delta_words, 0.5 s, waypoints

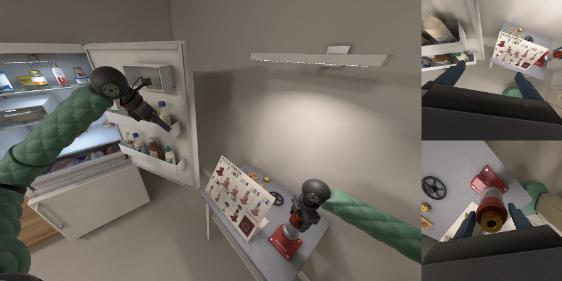R 394 654 343, 0 100 0, 2 0 -100, 71. L -207 247 519, 38 81 46, 70 8 -71, 110. Base. Camera 1684, 0 54 84, 100 0 0

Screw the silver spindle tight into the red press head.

R left 3 up 72 away 7 tipaway 0 L right 1 tipaway 0 B500500500
